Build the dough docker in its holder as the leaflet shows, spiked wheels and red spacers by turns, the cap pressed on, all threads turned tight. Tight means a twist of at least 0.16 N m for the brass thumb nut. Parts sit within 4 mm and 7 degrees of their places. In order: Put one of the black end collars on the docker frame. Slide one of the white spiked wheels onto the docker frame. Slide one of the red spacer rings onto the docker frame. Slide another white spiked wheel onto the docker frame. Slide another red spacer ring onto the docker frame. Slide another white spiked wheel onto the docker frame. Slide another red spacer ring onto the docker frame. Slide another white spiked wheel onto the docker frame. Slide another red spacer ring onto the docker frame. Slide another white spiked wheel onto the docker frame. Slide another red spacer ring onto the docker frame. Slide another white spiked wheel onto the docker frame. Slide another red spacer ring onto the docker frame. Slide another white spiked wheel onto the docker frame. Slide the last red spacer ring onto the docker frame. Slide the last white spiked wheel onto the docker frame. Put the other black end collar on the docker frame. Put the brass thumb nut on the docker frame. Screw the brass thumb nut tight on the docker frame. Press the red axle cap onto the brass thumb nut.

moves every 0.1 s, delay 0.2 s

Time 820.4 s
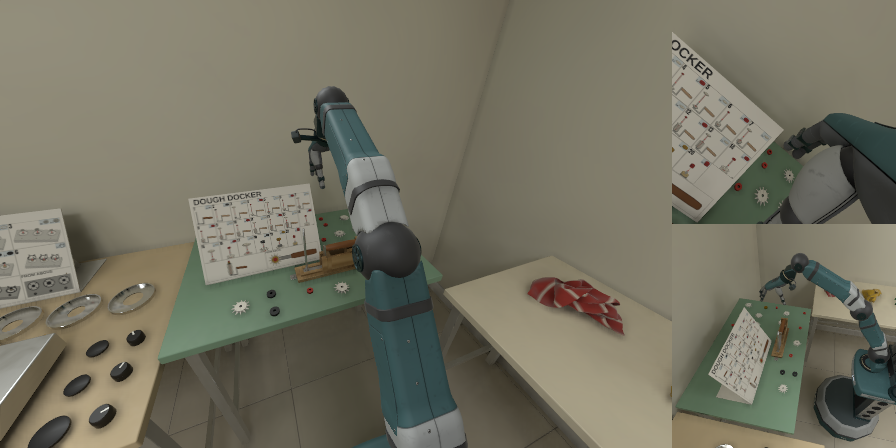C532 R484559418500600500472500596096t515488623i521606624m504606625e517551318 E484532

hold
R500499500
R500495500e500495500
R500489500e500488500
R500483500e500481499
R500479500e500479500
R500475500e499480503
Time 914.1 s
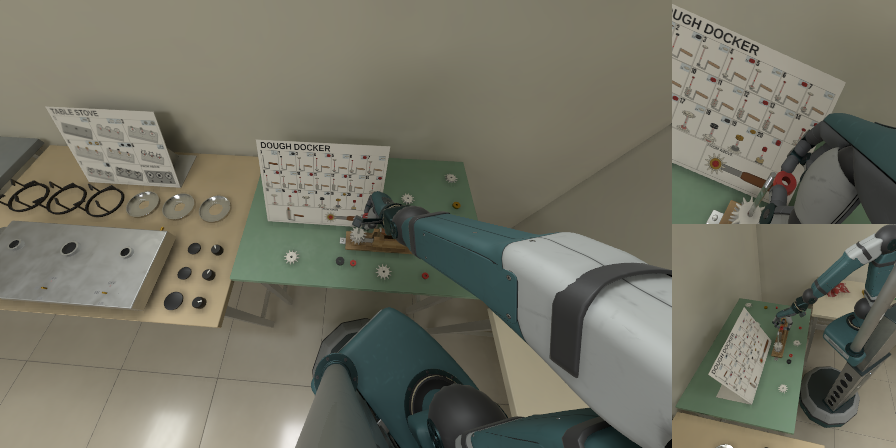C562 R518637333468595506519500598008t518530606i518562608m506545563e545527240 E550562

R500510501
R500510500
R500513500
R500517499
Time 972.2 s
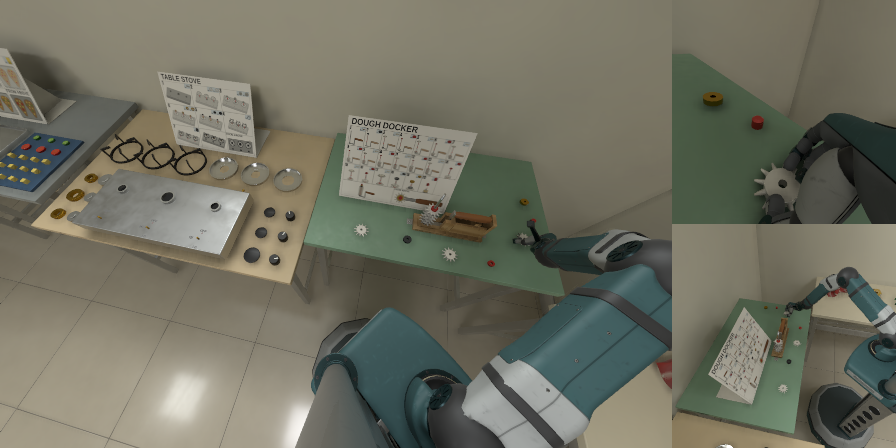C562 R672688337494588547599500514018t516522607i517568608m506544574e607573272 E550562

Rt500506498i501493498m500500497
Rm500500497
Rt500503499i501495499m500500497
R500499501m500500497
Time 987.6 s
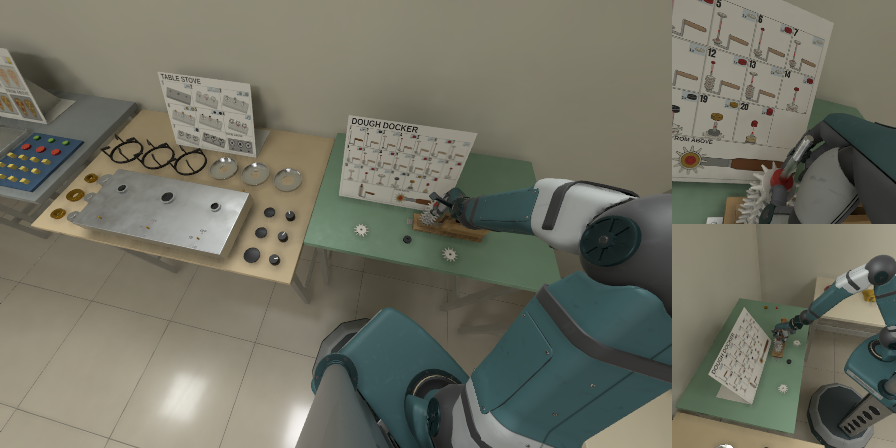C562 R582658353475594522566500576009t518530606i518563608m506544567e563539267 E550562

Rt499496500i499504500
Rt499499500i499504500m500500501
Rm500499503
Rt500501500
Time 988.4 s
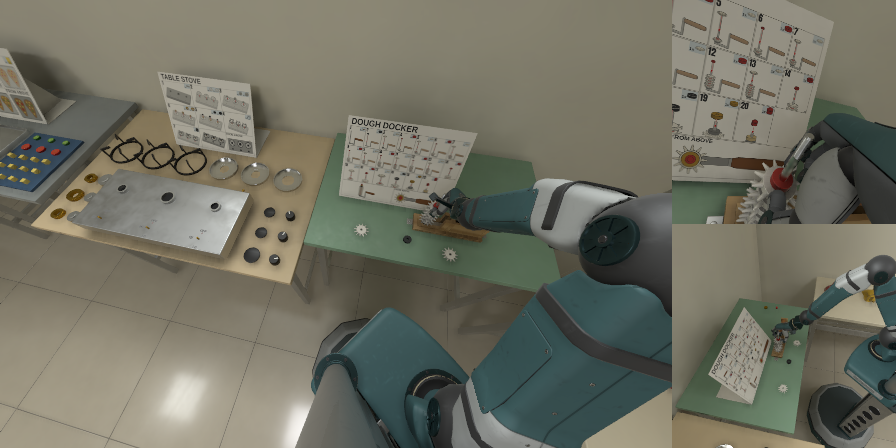C562 R582658353475594522566500576016t517525606i517569608m506543570e563539267 E550562

R509482492500502500500m500500501
R520480477500505500500i500499500m500500503
R530486463499509500500t499494501i499505500m500500503
R531503453499509499500t497486506i498513505m500500503
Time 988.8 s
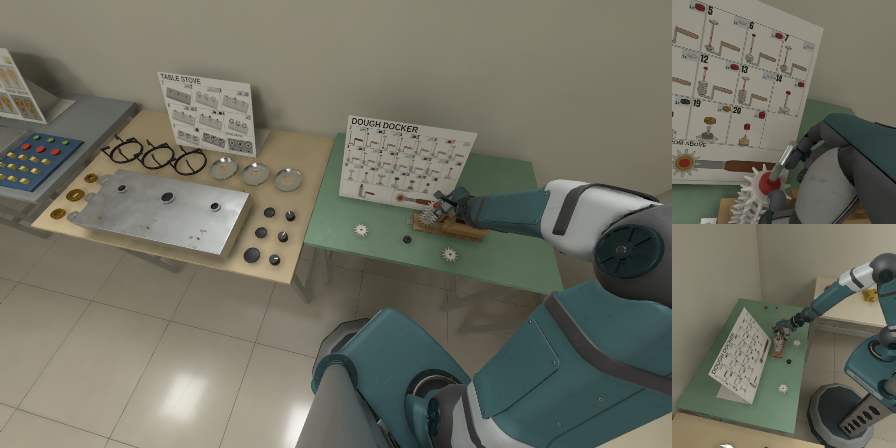C562 R586652349476595523568500573016t517526606i517569608m506543571e563536260 E550562

R525520449498508499500
R519536453498506498500t499492504
R516546458498506498500t499497501
R515552464498505499500t500499500
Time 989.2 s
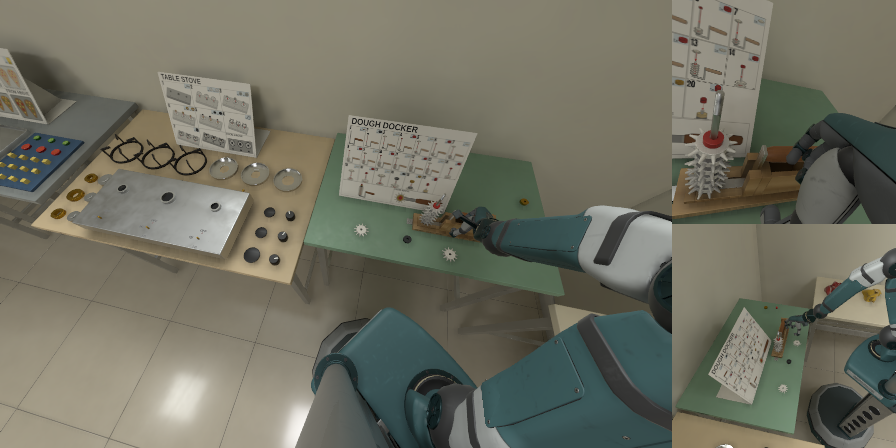C562 R596658330480595524576500565035t514512612i515582613m506543574e566534256 E550562

R513551468498505499500t501500500
R510540475t501500500
R507528482499502499500
R504514490
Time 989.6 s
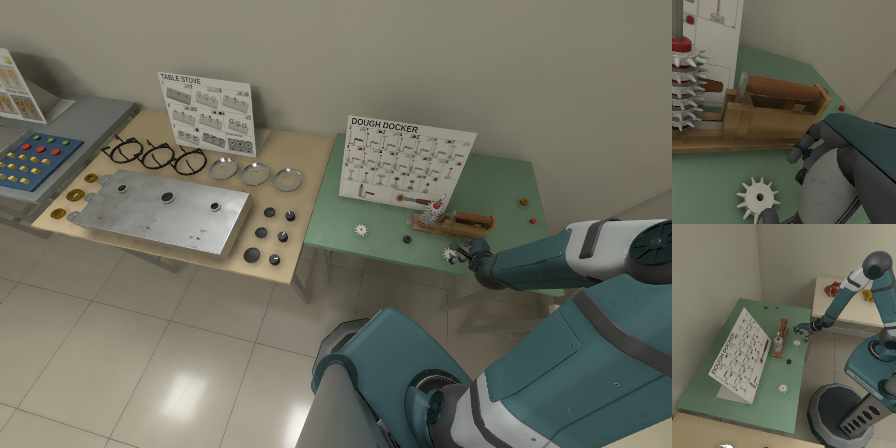C562 R601678317483596523580500560036t515512612i515582613m506543574e577543266 E550562

hold
hold
R501500500500500500500
R500500501
R498503508500498500500
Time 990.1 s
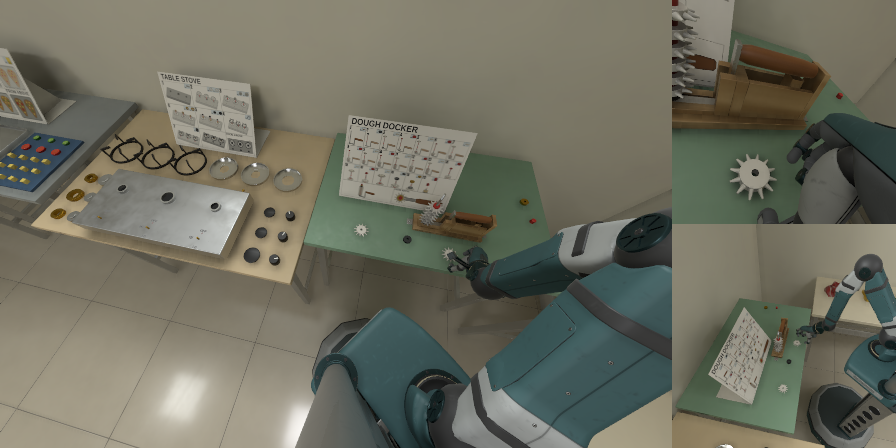C562 R602682315484596522581500559036t515512612i515582613m506543574e579546268 E550562

R496506515500497500500
R495510518500496500500
R495513516500497500500
R497513510
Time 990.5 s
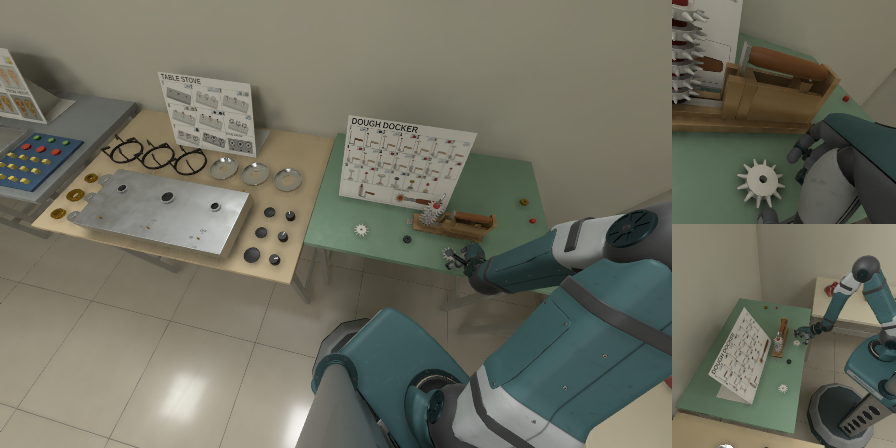C562 R601684319483596522579500562036t515512612i515582613m506543574e579548272 E550562

R499512504
R499507501500500500500
hold
R500502500t501505495i501495495
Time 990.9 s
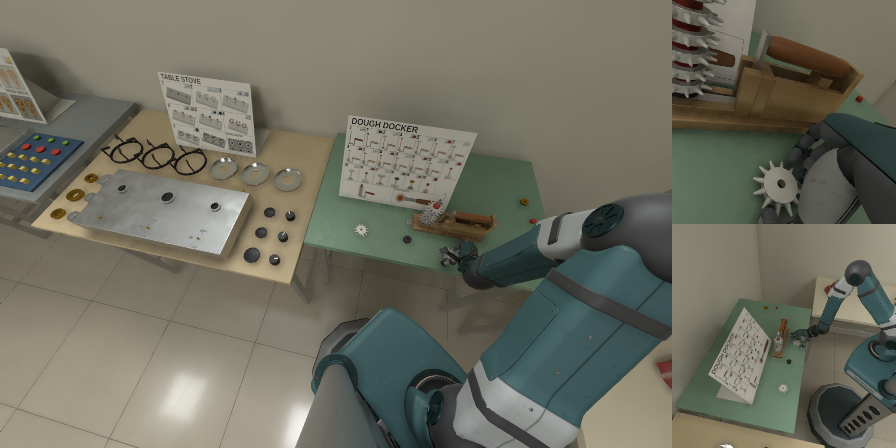C562 R600688322483596521578500563036t515512612i515582613m506543574e580552276 E550562

hold
Ri501496496
Rt501504498i501497498
Rt501505499i501495499
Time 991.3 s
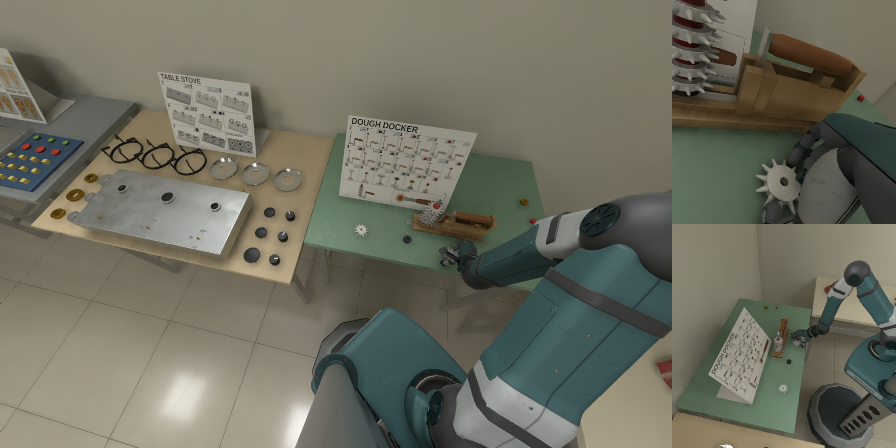C562 R600689322482596521577500563029t516516608i516577608m506543574e580552276 E550562

Rt500505499i500495500
Rt500504500i500495501
Ri500495500
Ri500495500
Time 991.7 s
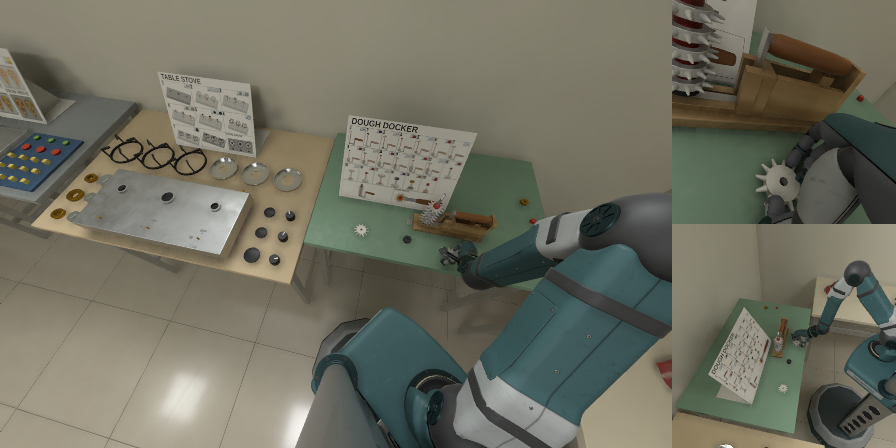C562 R600689322483596521578500563021t517521606i517572607m506543574e581552276 E550562

R500500500t500497500i501495500
Ri501495500
Ri501495500
Ri501495500
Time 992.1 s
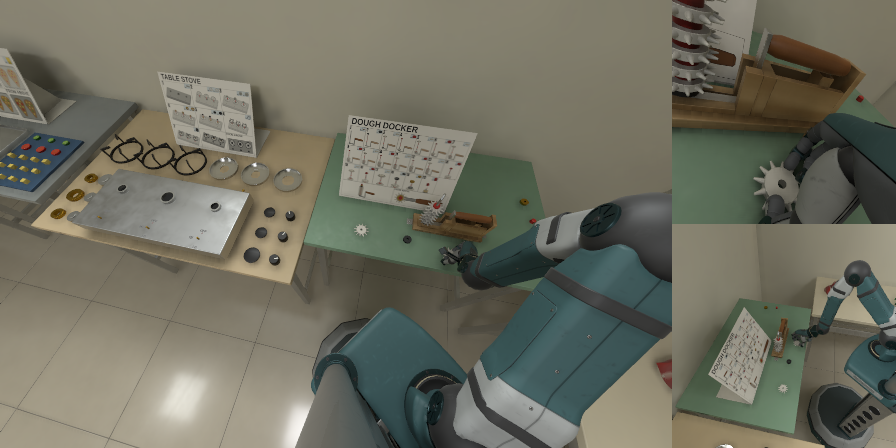C562 R600689322483596521578500563020t516520607i518566608m506543574e581552276 E550562

Ri500497500
Rt500503499i500498499
Rt500505499i500497498m500500497
Rt500506499i500495498
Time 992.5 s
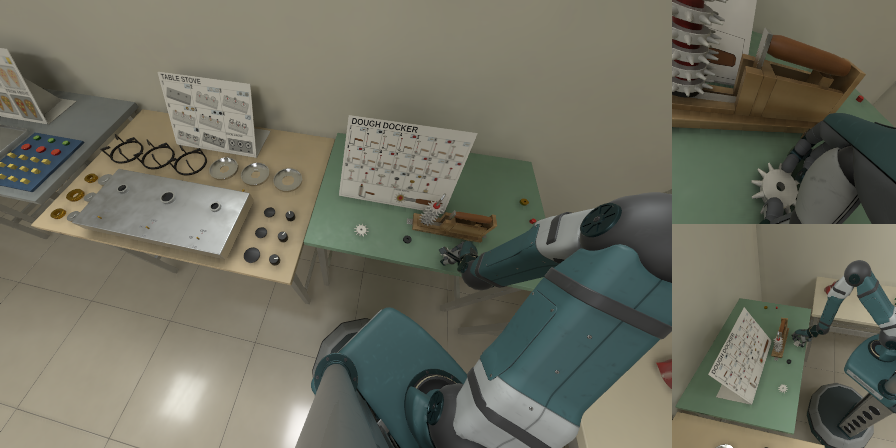C562 R600688322483596522578500563020t517519607i518564608m506543574e581552276 E550562

Rt500506498i501494497m500500497
Ri501492497m500500497
Rt499505497m500500497
hold
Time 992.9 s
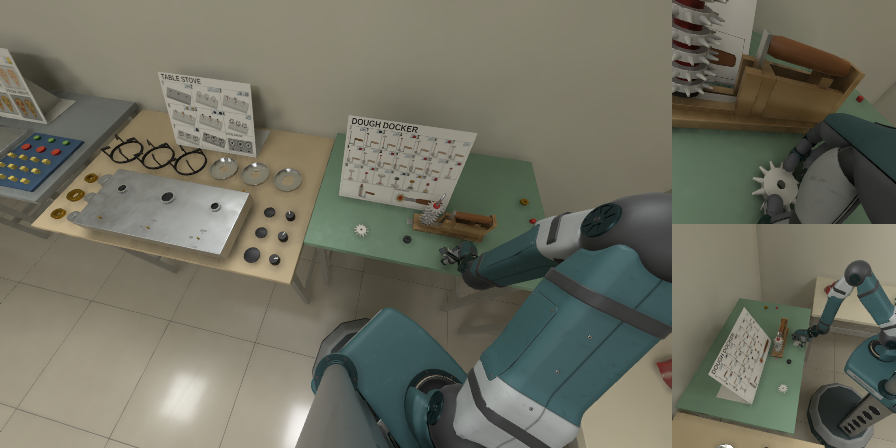C562 R600688322483596522578500563018t517522608i517566608m506543570e581552276 E550562

R500495500t499506497i502490496m500500497
R500485501
R497471505500498500500t499504497i502491496m500500497
R491458510500496500500t499501498i501493497m500500497
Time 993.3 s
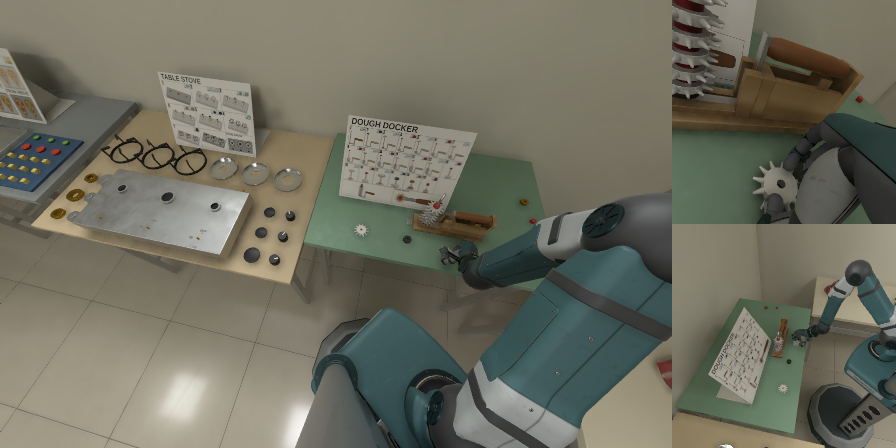C562 R600686322483596521578500563018t517522608i517567609m506544567e579550274 E550562

R485450516500495500500i501494497m500501498
R482447519500494500500i501493497
R481445521500494500500t499503498i501493497
R481445522500494500500i501492497
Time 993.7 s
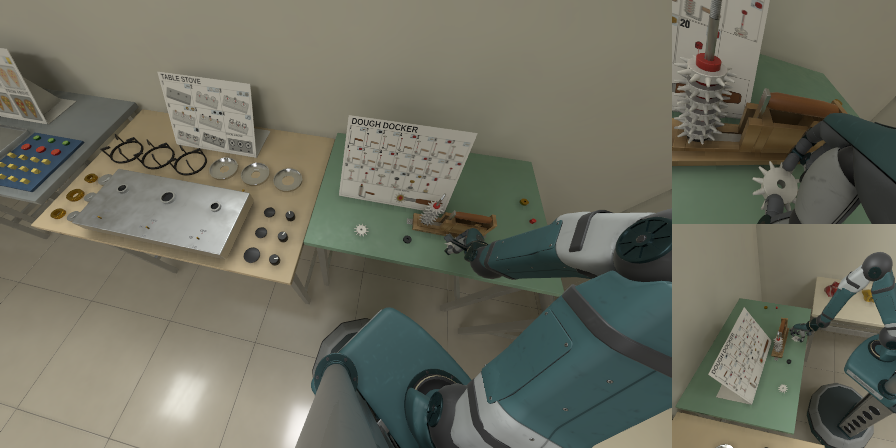C562 R596670327482596521574500567019t517521607i518566609m506544564e572541265 E550562

R481446522500494500500t499504498i501491496m500501499
R481448521500494500500t499505498
R483455517500495500500t499506497
R487466513500496500500i502490496
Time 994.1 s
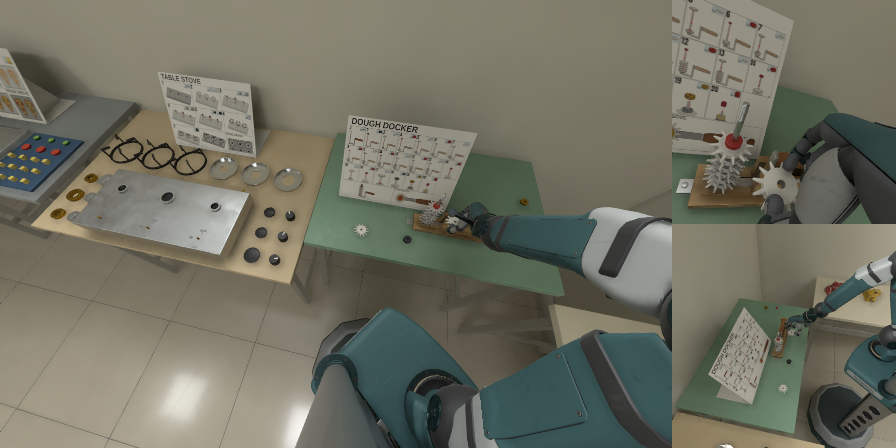C562 R588645336480596519567499574019t517522608i517566609m506545563e559530248 E550562

R491480509
Rt498503497i501492496
R498498502500500501500t498501498i501494497
Rm500499501
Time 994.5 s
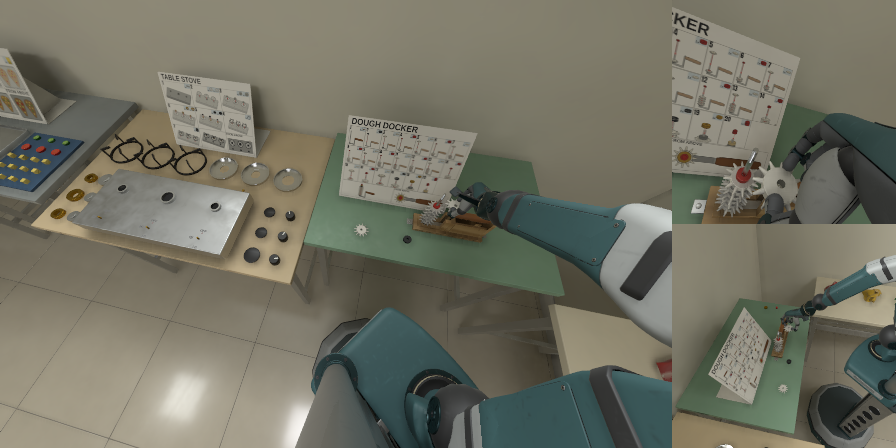C562 R584635340479596518564499577019t517522608i518567609m506545563e556528243 E550562

Ri501493497
R499501506500499500500m500499502
R498501518500498500500
R497501528500497500500
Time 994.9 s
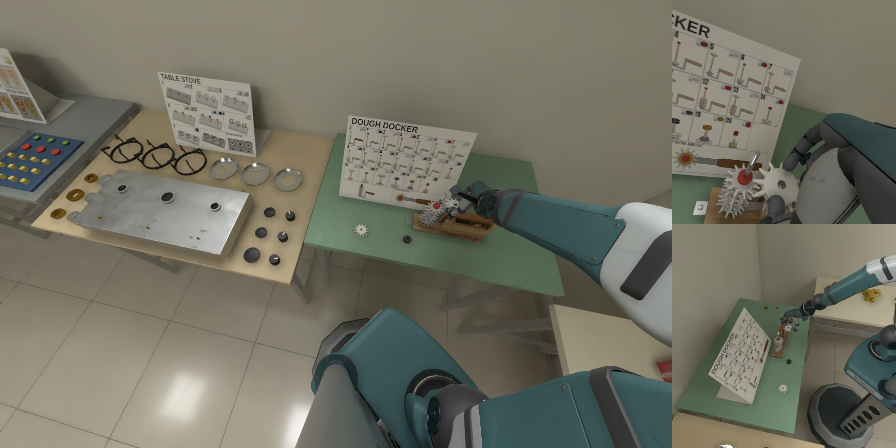C562 R584635341479596518564500577019t516521607i517566609m506544564e556528244 E550562

R496502532500497500500
R497504526500497500500
R498508514
R499510505
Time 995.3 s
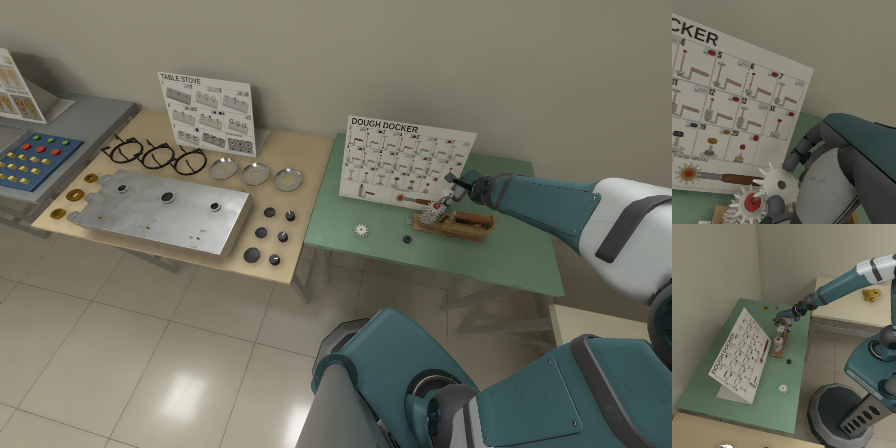C562 R582636352478596516561500579019t516521607i517566609m506544565e558531252 E550562

R500509500
R500511500
R500516500
R500518500
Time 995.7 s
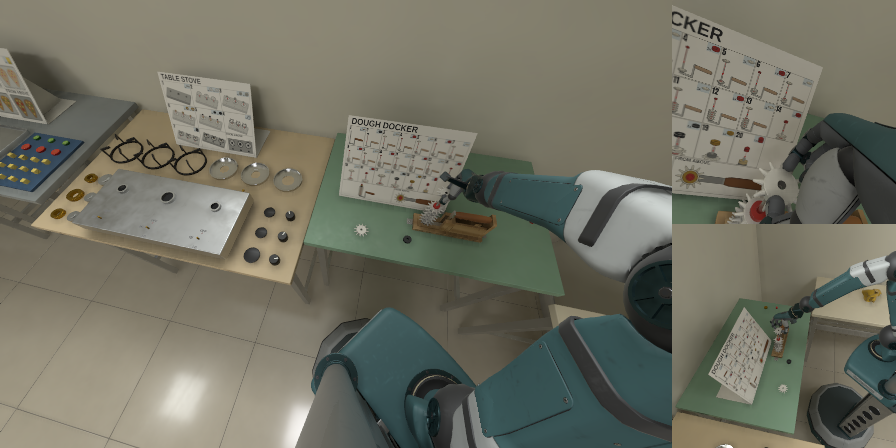C562 R582640353478596517561500580019t516521607i517566609m506544565e559533256 E550562

R500515499
R500509499
hold
hold
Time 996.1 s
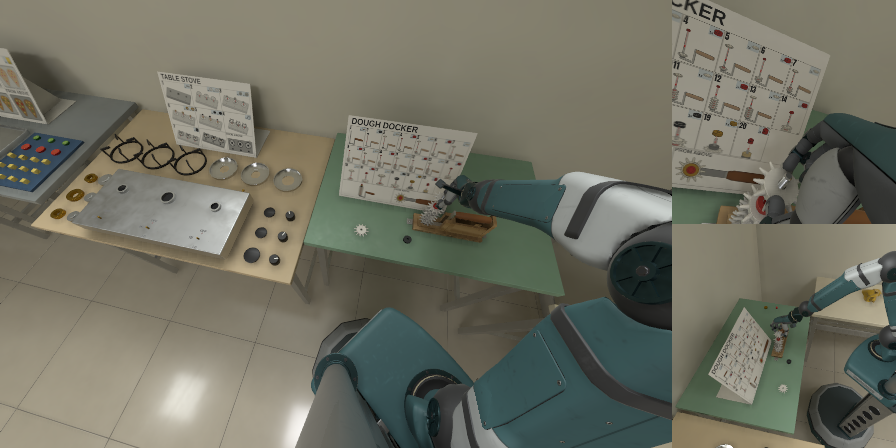C562 R582645353478596517561500580019t516521607i517566608m506544565e560535259 E550562

Rt499504498m500501499
Ri502492497
R500502500t500505498i502491497m500501498
R500498500t500506498i502490496
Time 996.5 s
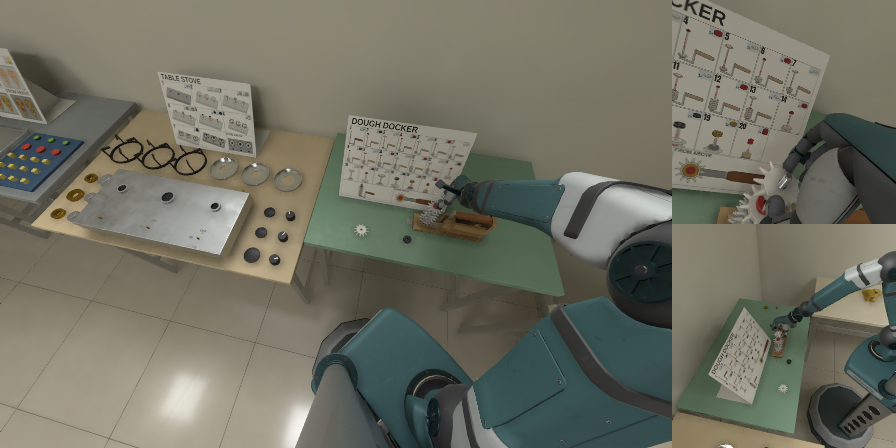C562 R582645354478596517561500580019t516521607i517566608m506545564e560535259 E550562

R500497501i501490496
R500499501t499504497i501491496
R500502500t499502498i501493498
R500504500t499501498i501494498m500499501
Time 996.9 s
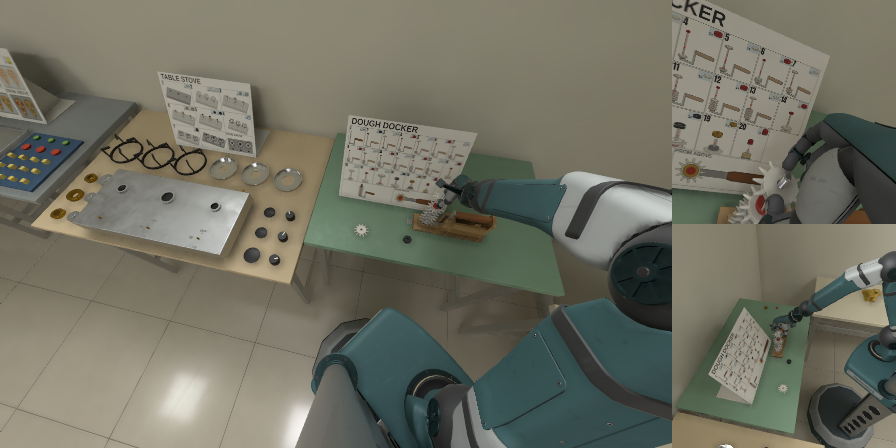C562 R582645354478596517561500580019t516522608i518567609m506545563e560534259 E550562

R500504500i501493497
Rm500499502
hold
hold
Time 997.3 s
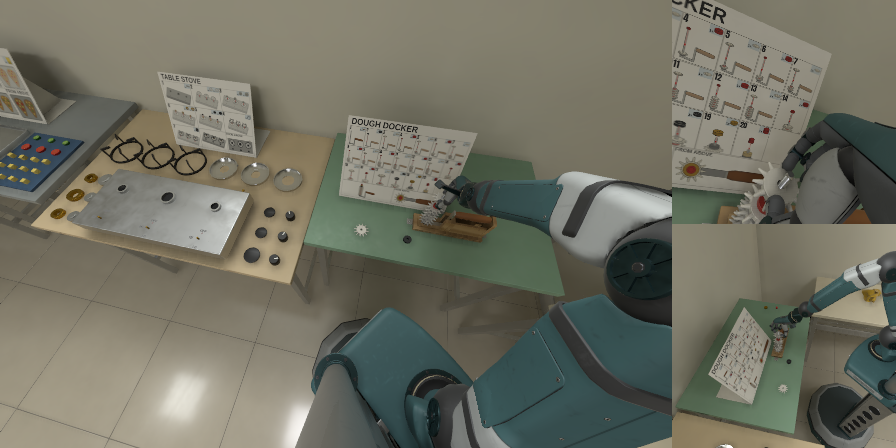C562 R582646354478596517561500580019t516521607i518566609m506544564e560535260 E550562

R500509499
R500518499
R500520500
R500516500t500501499i500496498
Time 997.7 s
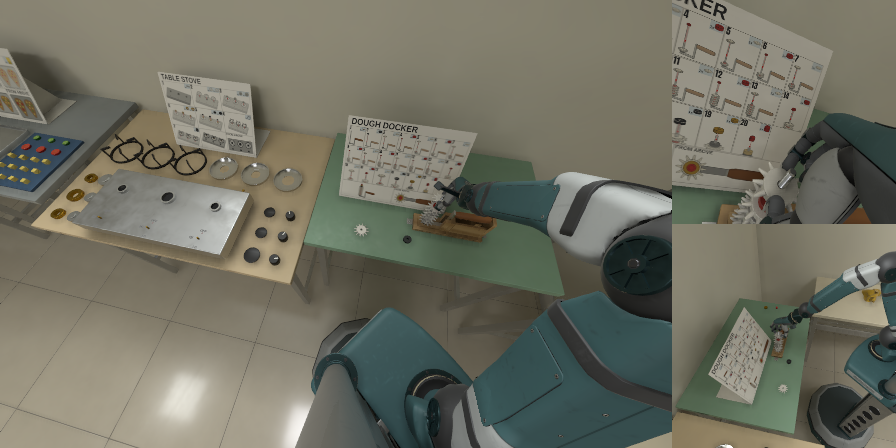C562 R582650353478596517561500580019t516521607i518566608m506544565e561536262 E550562

Ri500498500
R501503499t500499500i500501500
Rt499497500i500503500
Rt498495501i500506500
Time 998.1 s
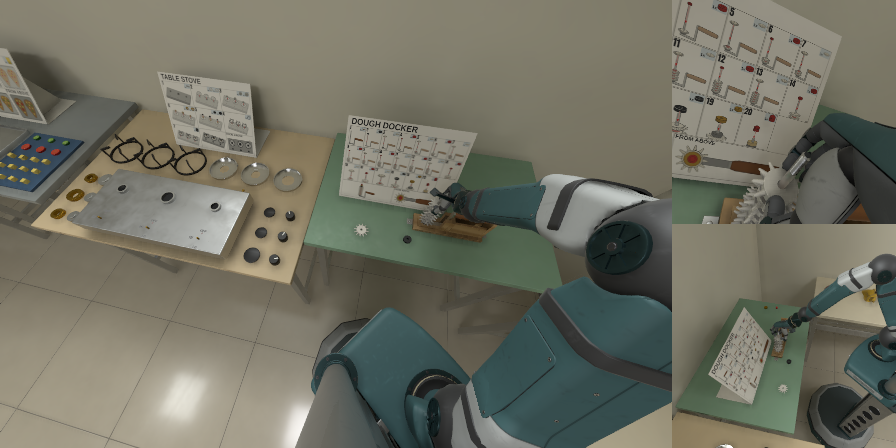C562 R582654353478596517561500580019t516521607i518566609m506544565e562538265 E550562

R500500500t500498500i499508499m500499504
Rt501501499m500500506
Ri499503499m500500506
Rm500500505
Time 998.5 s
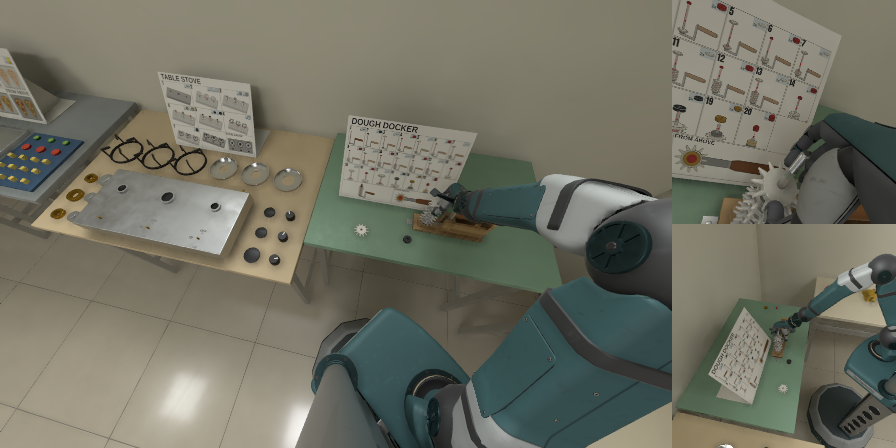C562 R582654353478596517561500580026t515518607i517574608m506543569e562538265 E550562

hold
Rm500500502
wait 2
R500488500
R500474500
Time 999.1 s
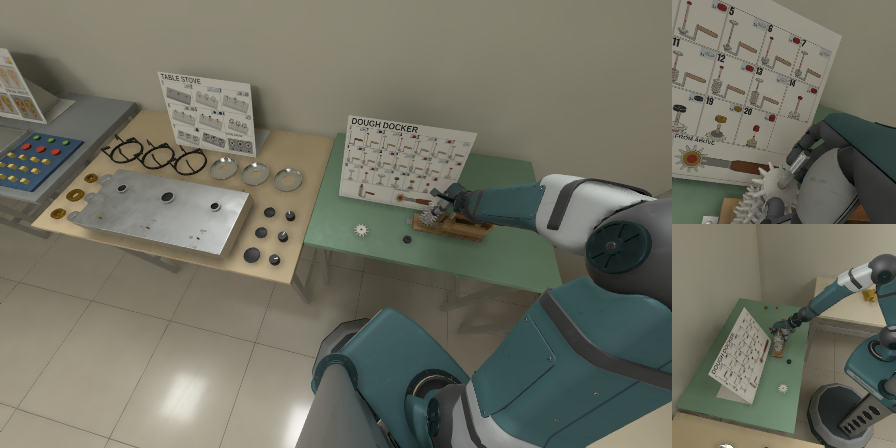C562 R582654353478596517561500580025t516519606i517575608m506543574e562538265 E550562

R499457500
R494448501500499500500
R476455506500495500500
R456470512500490500500
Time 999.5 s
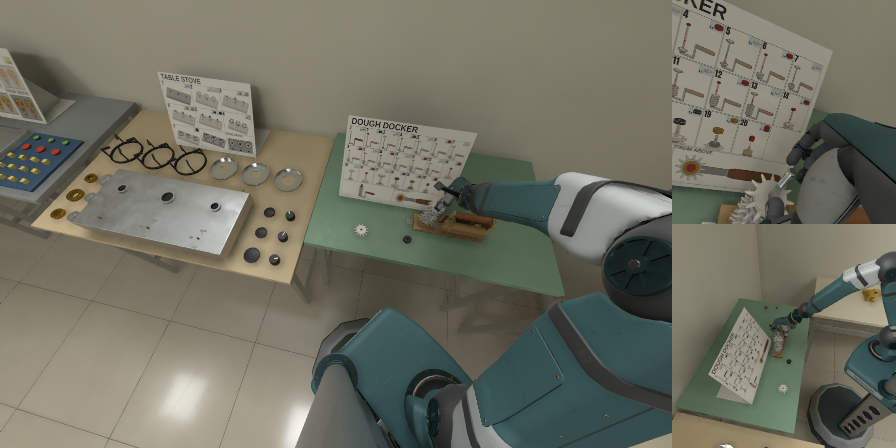C562 R582645353478596517561500580025t516519606i517575608m506543574e560534259 E550562

R444481516500488500500
R443486516500488500500
R453489511500490500500
R466493508500493500500
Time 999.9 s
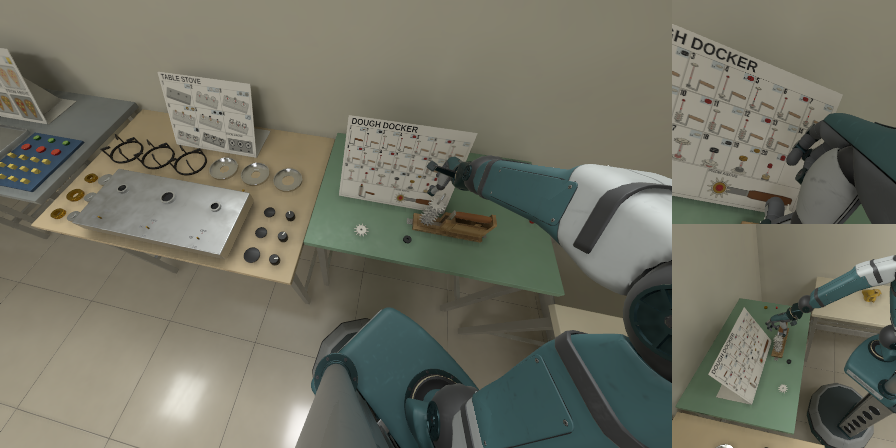C562 R565630358476596514549500587025t516519606i517575608m506543574e553531252 E550562

R481497505
R492499502500499501500
R497500500
hold
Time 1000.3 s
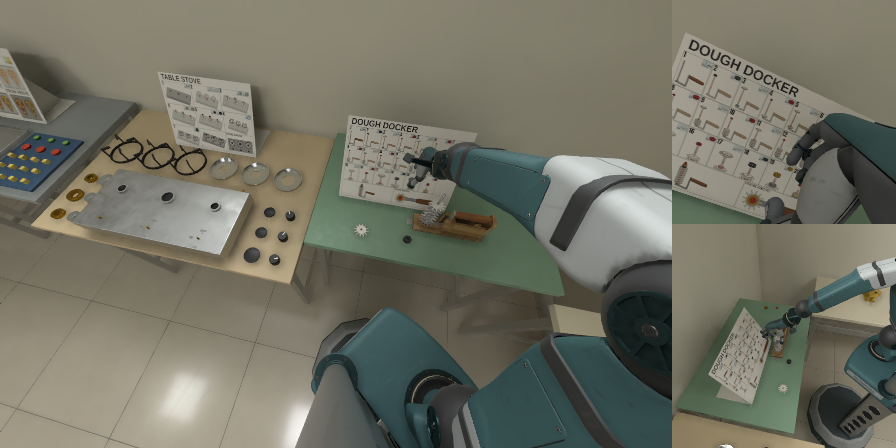C562 R554627361475596512542500591025t516519606i517575608m506543574e551531252 E550562

hold
hold
B502500498
B508500489
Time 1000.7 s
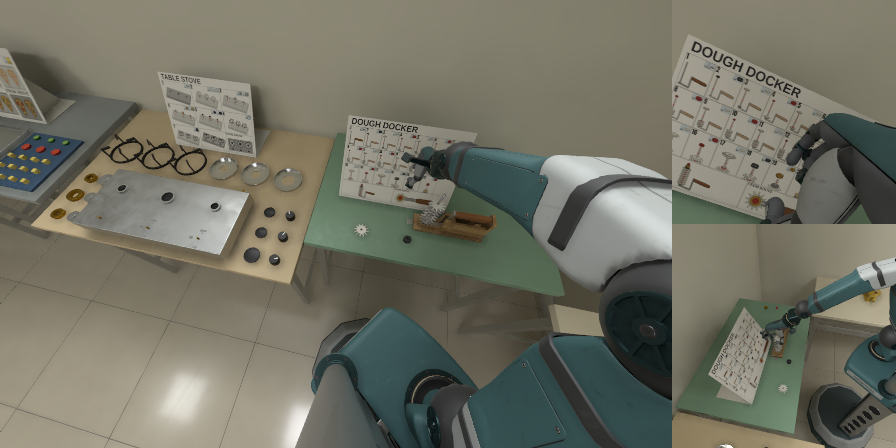C562 R553627361475596512542500591025t516519606i517575608m506543574e551531252 E550562

R501500500 B516500476
R503501501 B525499462
R503500501 B533499450
R502500500 B539498440
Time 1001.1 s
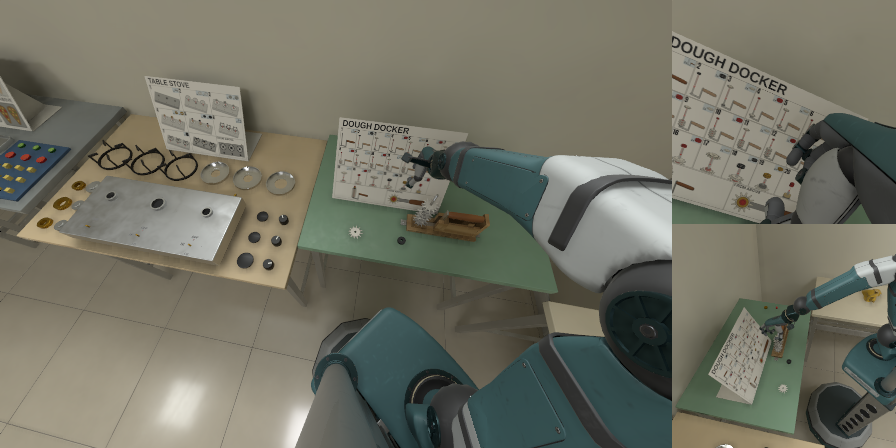C562 R553627361475596512542500591025t516519606i517575608m506543574e552531253 E550562

R502500500500500500500 B545497432
B549497425
B552496422
B553496419
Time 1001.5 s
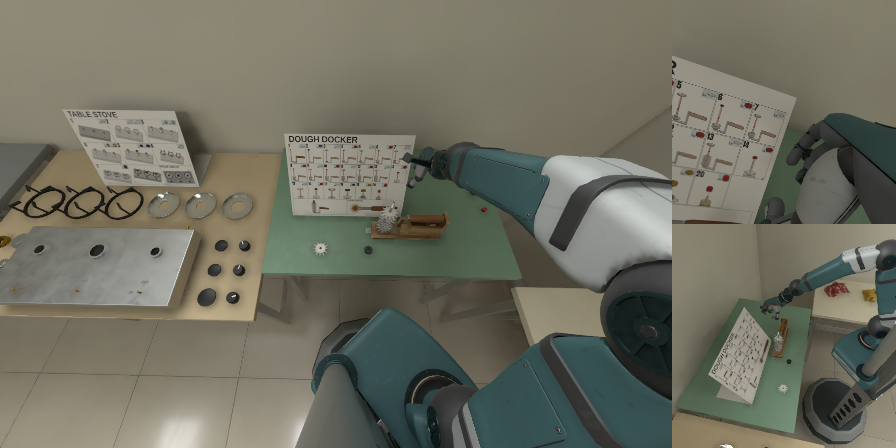C562 R554627361475596512542500591025t516519606i517575608m506543574e549531251 E550562

B553496420
B552496424
B548497429
B543497436
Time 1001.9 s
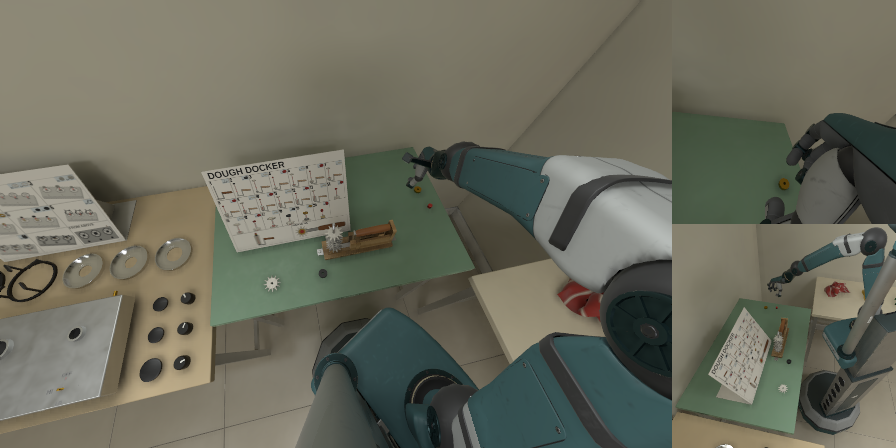C562 R554627361475596512542500591025t516519606i517575608m506543574e548531251 E550562

B537498445
B530498455
R499499499 B522499468
B513499481
